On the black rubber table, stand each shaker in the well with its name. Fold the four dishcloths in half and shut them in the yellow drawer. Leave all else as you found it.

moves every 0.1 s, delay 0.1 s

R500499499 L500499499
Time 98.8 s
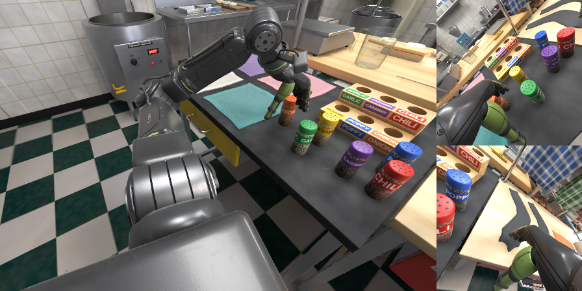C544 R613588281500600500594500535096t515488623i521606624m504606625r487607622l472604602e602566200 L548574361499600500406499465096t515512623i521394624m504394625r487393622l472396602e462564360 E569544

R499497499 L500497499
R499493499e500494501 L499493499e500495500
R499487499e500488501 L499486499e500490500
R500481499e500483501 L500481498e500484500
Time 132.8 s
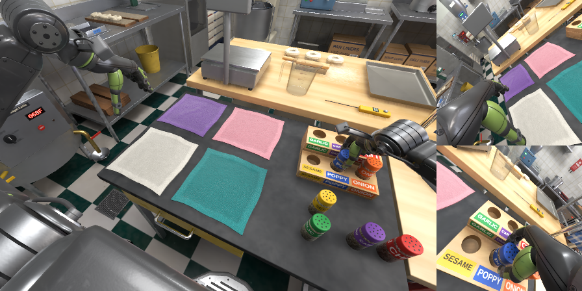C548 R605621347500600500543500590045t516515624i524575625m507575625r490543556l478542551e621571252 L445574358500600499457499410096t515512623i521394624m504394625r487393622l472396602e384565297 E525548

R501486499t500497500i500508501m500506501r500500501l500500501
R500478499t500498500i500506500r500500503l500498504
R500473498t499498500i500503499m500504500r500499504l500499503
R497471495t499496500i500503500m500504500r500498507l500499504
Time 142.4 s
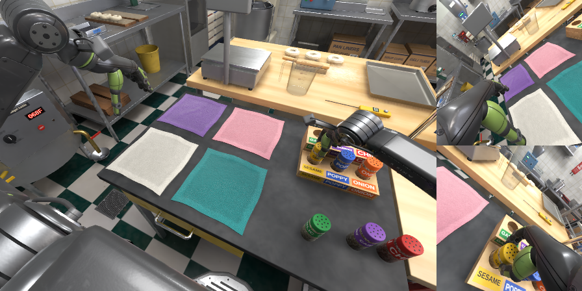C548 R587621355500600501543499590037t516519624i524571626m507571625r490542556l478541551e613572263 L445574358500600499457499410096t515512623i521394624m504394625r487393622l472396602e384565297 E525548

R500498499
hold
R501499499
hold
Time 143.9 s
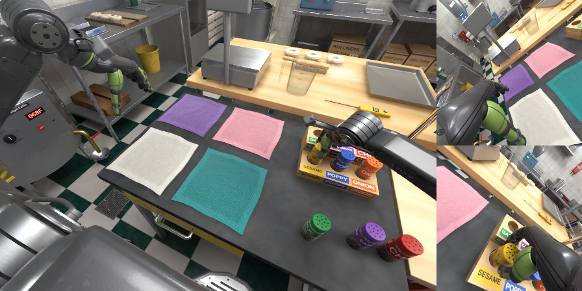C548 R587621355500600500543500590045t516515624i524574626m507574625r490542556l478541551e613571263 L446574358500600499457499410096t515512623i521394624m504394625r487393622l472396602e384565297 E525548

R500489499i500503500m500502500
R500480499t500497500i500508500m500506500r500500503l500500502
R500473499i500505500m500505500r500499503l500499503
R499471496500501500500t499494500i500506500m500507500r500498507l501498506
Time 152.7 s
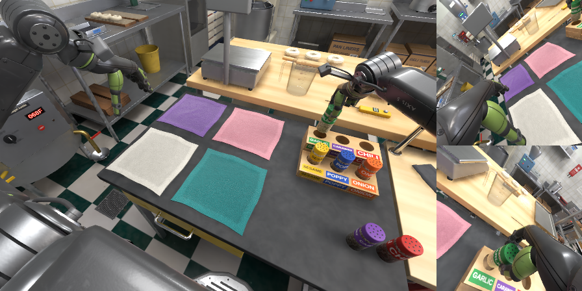C548 R597600379500600500544500590037t515519624i523571625m506571625r490543556l478542551e598550279 L445574358500600499457499410096t515512623i521394624m504394625r487393622l472396602e384566297 E525548

R501502497
R501504497
R501504498
R500504498
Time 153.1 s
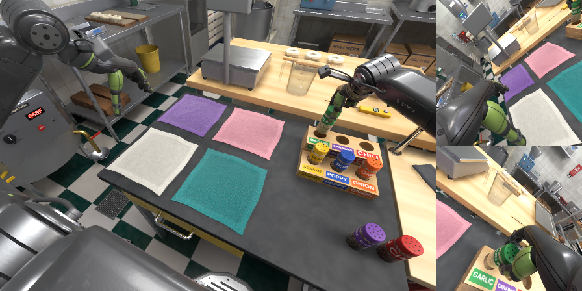C548 R597602378500600500544500590037t515519624i523571625m506571625r490543556l478542551e599551279 L446574358500600499457499410096t515512623i521394624m504394625r487393622l472396602e384566297 E525548

R500504498
R500505497
R501505498t500518496i499490498m501492498
R501504498
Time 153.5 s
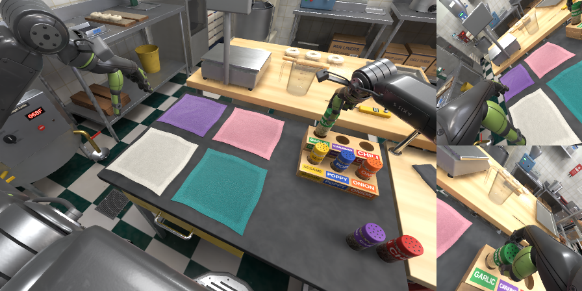C548 R597605378500600500544500590037t515519624i523571625m506571625r490543556l478542551e599552279 L445574358500600499457499410096t515512623i521394624m504394625r487393622l472396602e384566297 E525548

R500504498
R500504498
R500504498
R500504499
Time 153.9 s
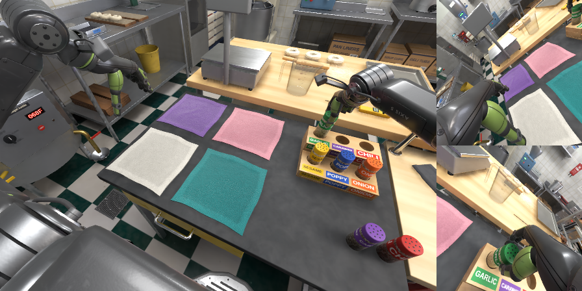C548 R597607378500600500544500590037t514519624i524571625m507571625r490543556l478542551e599553279 L445574358500600499457499410096t515512623i521394624m504394625r487393622l472396602e384566297 E525548

R500504499
R500504498
R501504498
R501505498t502519496
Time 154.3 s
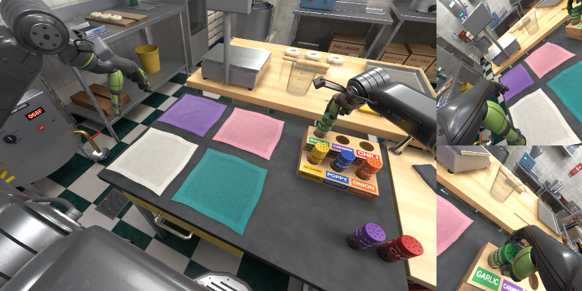C548 R596609378500600500544500590037t514519624i524571625m507571625r490543556l478542551e599554279 L445574358500600499457499410096t515512623i521394624m504394625r487393622l472396602e384566297 E525548

R500504498
R500504498
R500504499
R501504499
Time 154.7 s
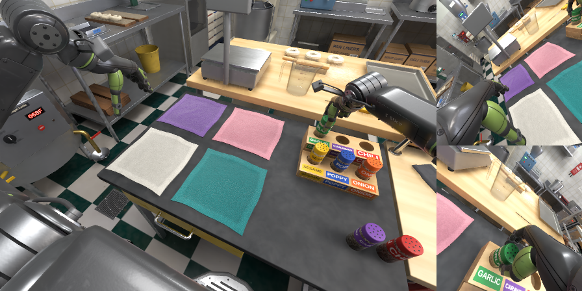C548 R597612378500600500544500590037t515519624i524571625m507571625r490543556l478542551e598556279 L445574358500600499457499410096t515512623i521394624m504394625r487393622l472396602e384566297 E525548

R501504498
R501499498
R501498498
hold
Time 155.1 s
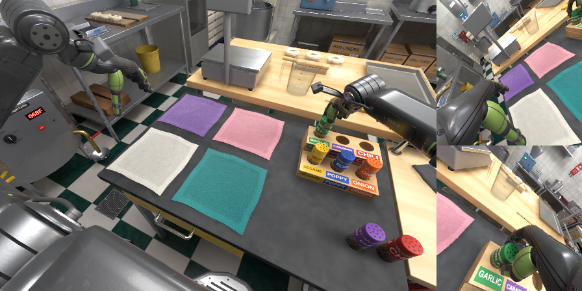C548 R597612378500600500544500590037t515519624i524571625m507571625r490543556l478542551e599556280 L446574358500600499457499410096t515512623i521394624m504394625r487393622l472396602e384565297 E525548

hold
hold
hold
Rt502517496m499492497
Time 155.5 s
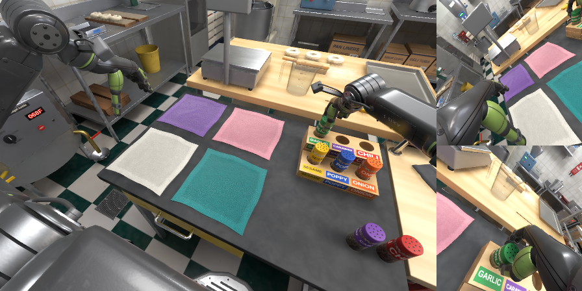C548 R596612378500600500544500590037t515519624i524571625m507571625r490543556l478542551e598556279 L446574358500600499457499410096t515512623i521394624m504394625r487393622l472396602e384565297 E525548

R501499498t501508499i499495499m500496499
Rt500499500i500501500m501500500
Rt500498500i500503500m501503500
Rt500496500i500504500m500505500
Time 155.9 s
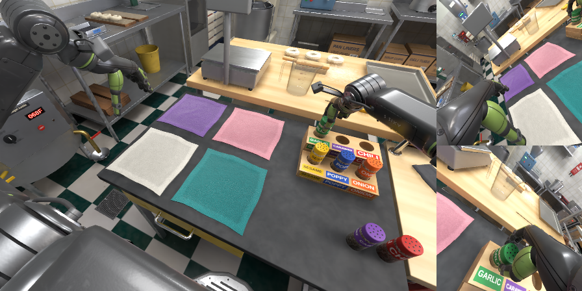C548 R597612378500600500544500590040t515517625i524572625m507572625r490543556l478542551e599556279 L446574358500600499457499410096t515512623i521394624m504394625r487393622l472396602e384566297 E525548

Rt500493500i500509500m499510500r500498502l500499502
Rt500495500m499508500r500499504l500499503
Rt500498500i500505500r500497505l501497504
Ri500501500m500501500r500499506l501499505
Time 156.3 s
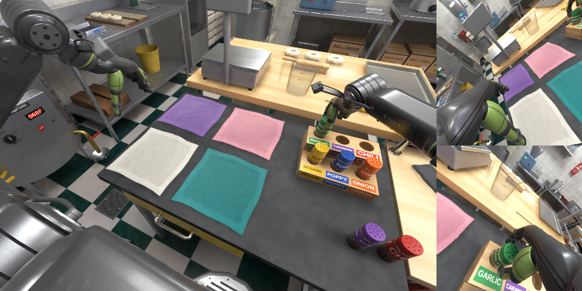C548 R597612378500600500544500590055t515512624i524581626m507581625r490541559l478540553e599556279 L446574358500600499457499410096t515512623i521394624m504394625r487393622l472396602e384566297 E525548

R500494498r500500504
R500487498i500501500m500501500r500501503l500500503
R500480498t500498500i500502500m500502500r500500502
R500475497t500499500i500501500m500501500r500500502l500500502
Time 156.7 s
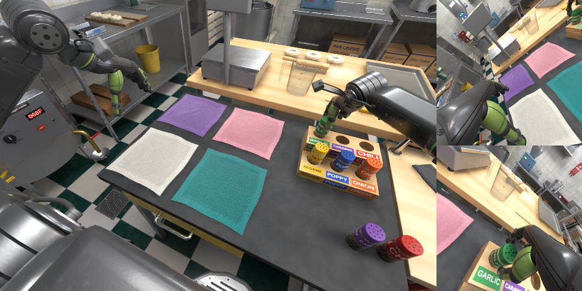C548 R597609378500600500544500590055t515512624i524582626m507582625r490541564l478539558e599553279 L445574358500600499457499410096t515512623i521394624m504394625r487393622l472396602e384565297 E525548

R500476491t500498500i500502500m500502500
R501482481500499501500r500500501l501500501
R501491470
R501497463t500499500i500501500
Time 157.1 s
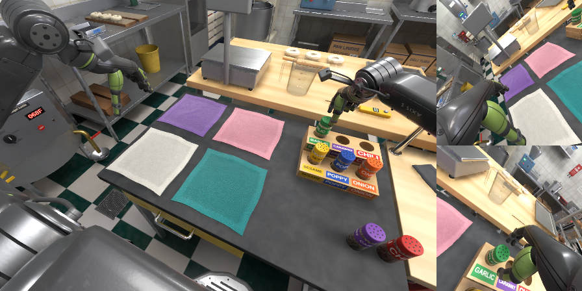C548 R597600373500600500543500590059t515510624i524584626m507584625r490541566l479539560e607549273 L446574358500600499457499410096t515512623i521394624m504394625r487393622l472396602e384565297 E525548

R500501460
R500501460
R500502461
R500503460t500499500i500501500m500501500
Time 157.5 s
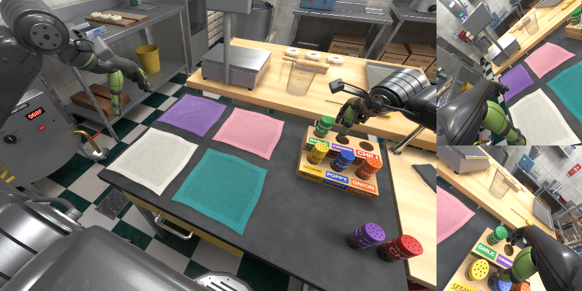C548 R597601357500600501543499590060t515509625i524584626m507584625r490541566l479539560e617547260 L445574358500600499457499410096t515512623i521394624m504394625r487393622l472396602e384566297 E525548

R500502460
R500501460
R500501460
R501502460
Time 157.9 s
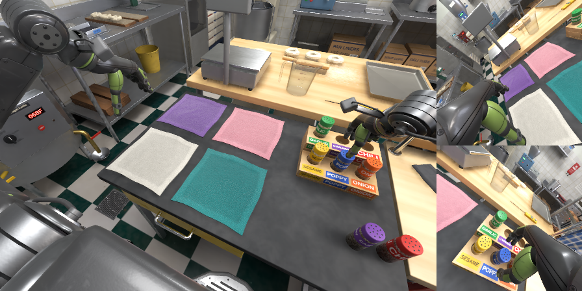C548 R597602340500600501543499590062t515509625i524585626m507585625r490541566l479539560e625548247 L445574358500600499457499410096t515512623i521394624m504394625r487393622l472396602e384566297 E525548

R501502461
R500502461
R500502461
R500502460t500499500i500501500m500501500
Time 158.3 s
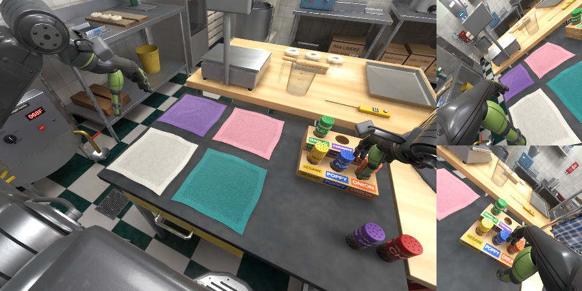C548 R597603323500600501543499590062t515509625i524585626m507585625r490541566l479539560e630549234 L445574358500600499457499410096t515512623i521394624m504394625r487393622l472396602e384566297 E525548

R500502460
R500502461
R500502461
R500501461
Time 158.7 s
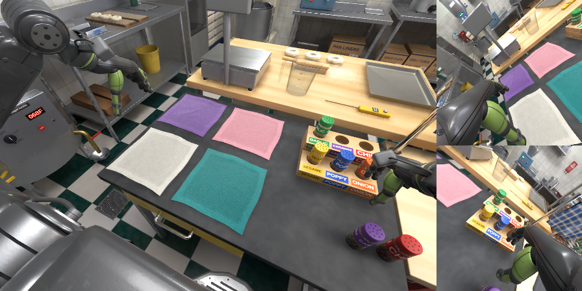C548 R597604307500600501543499590063t515508625i524586626m507586625r490541566l479539560e632550219 L445574358500600499457499410096t515512623i521394624m504394625r487393622l472396602e384565298 E525548

R500503463
R500506467
R500511476
R500517488
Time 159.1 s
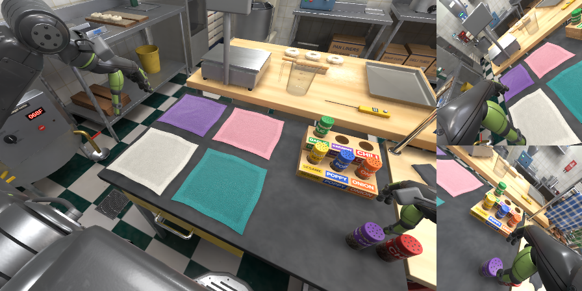C548 R597606292500600501543499590063t515508625i524586626m507586625r490541566l479539560e632553206 L445574358500600499457499410096t515512623i521394624m504394625r487393622l472396602e384565298 E525548

R500520495
R500519499
R501513500e501501503
Re501498502
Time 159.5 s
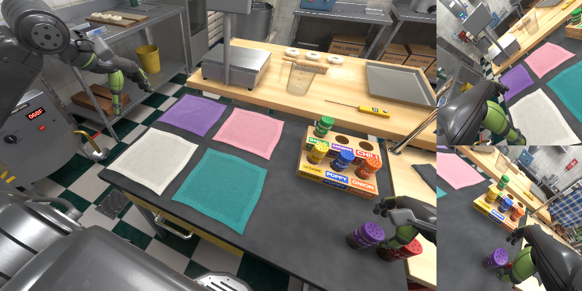C548 R597614290500600500543500590063t515508625i524586626m507586625r490541566l479539560e632555205 L445574358500600499457499410096t515512623i521394624m504394625r487393622l472396602e384565298 E525548

R500500499
hold
hold
R500503499
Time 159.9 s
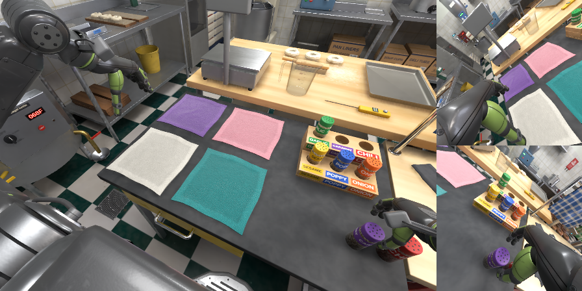C548 R597615290500600501543500590063t515508625i524586626m507586625r490541566l479539560e632554206 L445574358500600499457499410096t515512623i521394624m504394625r487393622l472396602e384565298 E525548

R500510500t500501500i500499500m500499500
R500515500t500503500m500498500
R500516499t500508500i500496500m500496500r500500498l500500498
R500516499t500503500i500499500m500499500r500499500l500500499
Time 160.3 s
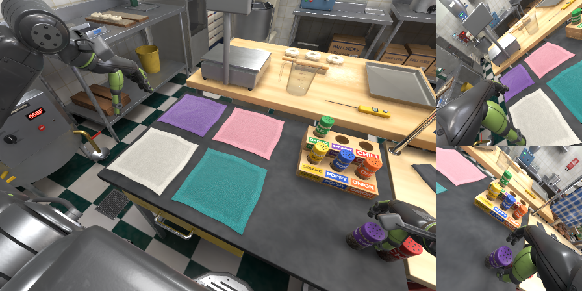C548 R597620291500600501543500590060t515510625i524585626m507585625r490541566l479539560e632556207 L445574358500600499457499410096t515512623i521394624m504394625r487393622l472396602e384565298 E525548

R500514499t500498500r500500501l500500501
R500509499r500500501l500500501
hold
hold
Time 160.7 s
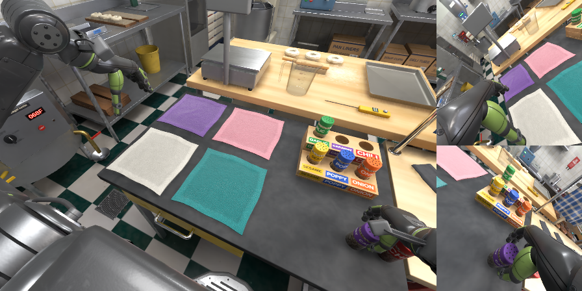C548 R597625290500600501543500590059t515510625i524584626m507584625r490540566l479539560e632557208 L445574358500600499457499410096t515512623i521394624m504394625r487393622l472396602e384565298 E525548

Rt500501500i500499500m500499500
Rt500505500i500495500m500495500
hold
Rt500504500i500495500m500495500
Rt500504500i500495500m500495500
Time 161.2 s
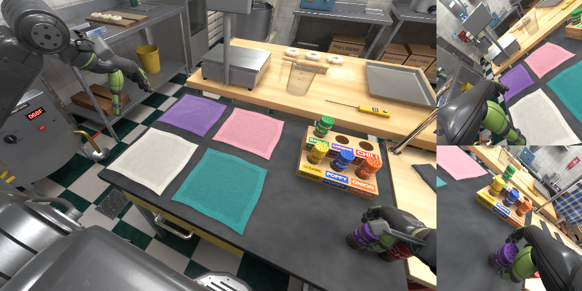C548 R597625291500600501543500590050t515514625i524579626m507579625r490540566l479539559e632557208 L445574358500600499457499410096t515512623i521394624m504394625r487393622l472396602e384565298 E525548

Rt500504500i500495500m500495500
Rt500504500i500495500m500495500
Rt500504500i500494500m500495500
Rt500504500i500494500m500495500
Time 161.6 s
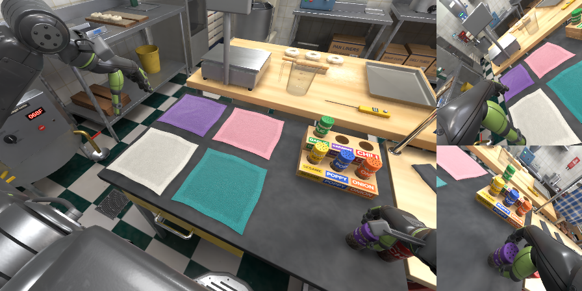C548 R597625291500600501543500590041t515518625i524573626m507573625r490540566l479539559e632557208 L445574358500600499457499410096t515512623i521394624m504394625r487393622l472396602e384565298 E525548

Ri500498499m500499499
Rt500511498i499496499m500497499r500500498l500500498
Rt501518496i499494498m499494498r500500497l501500497
Rt501518496i499492498m499493498r500500497
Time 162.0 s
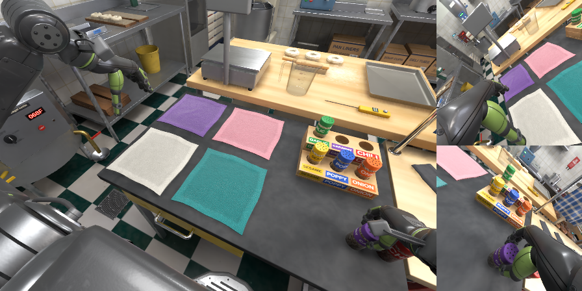C548 R597625290500600501543500590038t515520624i524573625m506573625r490540564l479539558e632557208 L445574358500600499457499410096t515512623i521394624m504394625r487393622l472396602e384565298 E525548

Rt502518496i499489498m500490497r500500497l501501497
Rr500500497
Rr500500497l500500498
Rr500500497l500500498
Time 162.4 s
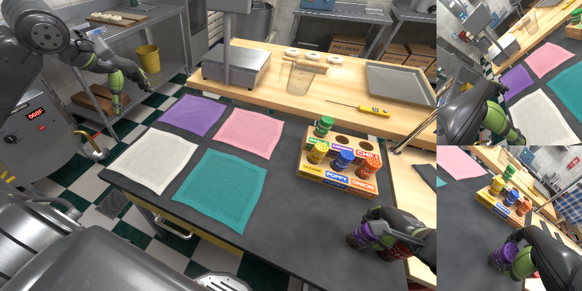C548 R597625290500600501543500590037t515520624i524572625m507572625r490540561l479540555e632557208 L445574358500600499457499410096t515512623i521394624m504394625r487393622l472396602e384565298 E525548

hold
R500492499r500501497l500501498
R500481500
R501470504
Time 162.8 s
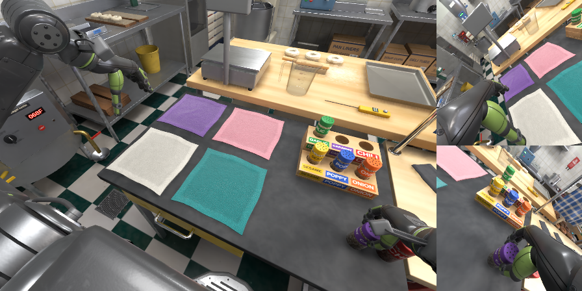C548 R597622291500600501543500590037t515520624i524572625m507572625r490541557l479540552e632556207 L445574358500600499457499410096t515512623i521394624m504394625r487393622l472396602e384565298 E525548

R502465509r499501499l500501499
R504463516
R505464522e501484516
R505466525r500501499
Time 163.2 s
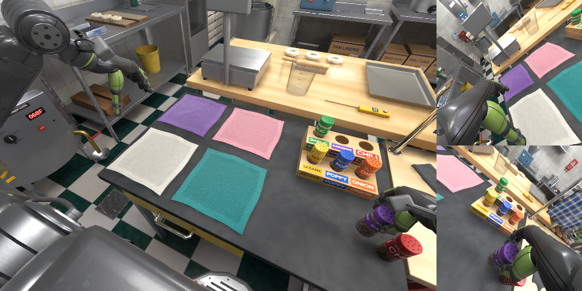C548 R598607297500600501543500590037t515520624i524572625m507572625r490542557l478541551e632551211 L445574358500600499457499410096t515512623i521394624m504394625r487393622l472396602e384565298 E525548

R506467526
R507471529
R508478532
R508487535
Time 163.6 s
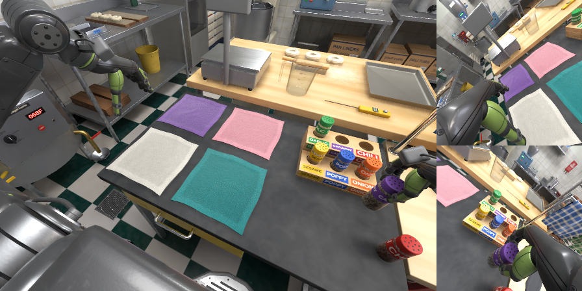C548 R601595310500600500543500590037t515520624i524572625m507572625r490542556l478541551e632546221 L445574358500600499457499410096t515512623i521394624m504394625r487393622l472396602e384565298 E525548

R509494538
R510498540
R509498541
R509499540
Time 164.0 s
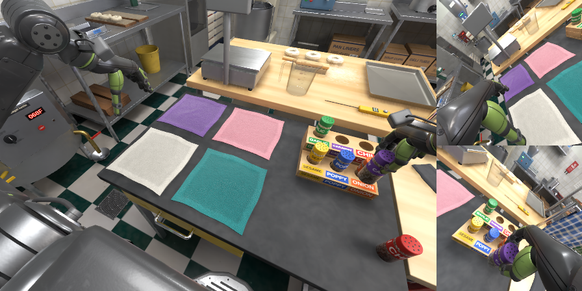C548 R605594328499600500543501590037t515520624i524572625m507572625r490542556l478541551e629545235 L445574358500600499457499410096t515512623i521394624m504394625r487393622l472396602e384565297 E525548

R510499540e489497532
R510498540
R510498541
R510499541
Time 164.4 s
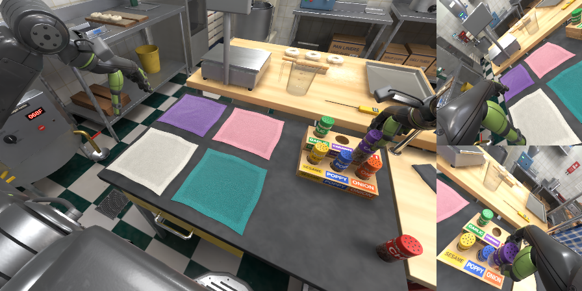C548 R609594346499600499543501590037t515520624i524572625m507572625r490542556l478541551e624545250 L445574358500600499457499410096t515512623i521394624m504394625r487393622l472396602e384566297 E525548

R510499541
R510499539
R509499536501501499500
R508503530
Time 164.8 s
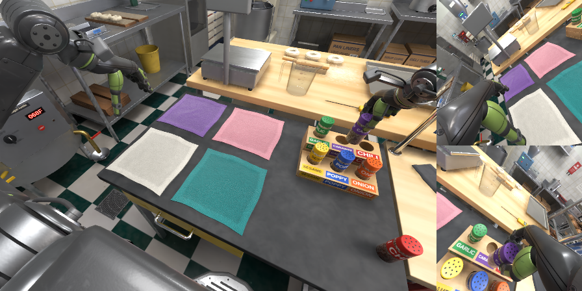C548 R612594363499600499543501590037t515520624i524572625m507572625r490542556l478541551e614546264 L445574358500600499457499410096t515512623i521394624m504394625r487393622l472396602e384566297 E525548

R506507521
R505511512
R503513506
R502510502
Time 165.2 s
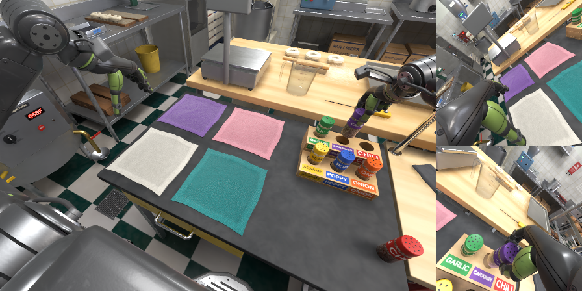C548 R614599370500600500544501590037t515520624i524572625m507572625r490542556l478541551e609549271 L445574358500600499457499410096t515512623i521394624m504394625r487393622l472396602e384566297 E525548

hold
R500500498
hold
hold
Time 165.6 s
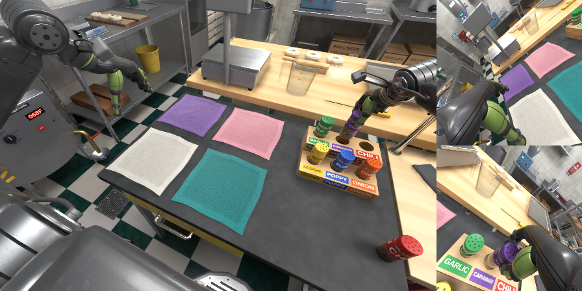C548 R614600371500600500544500590037t515520624i524572625m507572625r490542556l478541551e608550271 L445574358500600499457499410096t515512623i521394624m504394625r487393622l472396602e384566297 E525548

hold
hold
hold
R501498498
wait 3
R500500498
R500503498
R500505498
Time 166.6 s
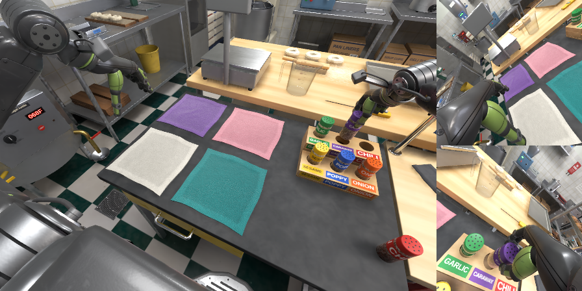C548 R614601370500600500544500590037t515520624i524572625m507572625r490542556l478541551e609550271 L445574358500600499457499410096t515512623i521394624m504394625r487393622l472396602e384566297 E525548

R500504498
R501504498500499500500
R501505498
R500505498
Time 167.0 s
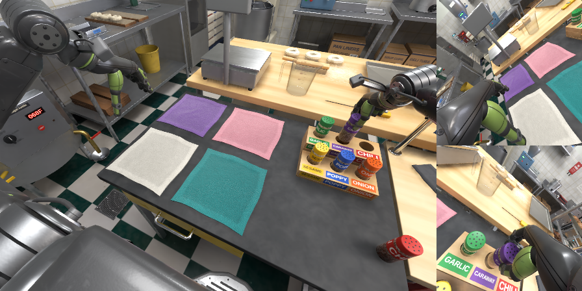C548 R614604370500600500543500590037t515520624i524572625m507572625r490542556l478541551e609552271 L445574358500600499457499410096t515512623i521394624m504394625r487393622l472396602e384566297 E525548

R500504498
R500504498
R501504498
R500504498
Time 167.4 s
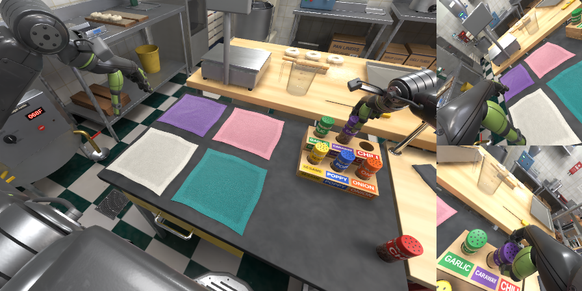C548 R614606370500600500543500590037t515520624i524572625m507572625r490542556l478541551e609553271 L445574358500600499457499410096t515512623i521394624m504394625r487393622l472396602e384566297 E525548

R501504498
R500504498
R500504498
R500505499
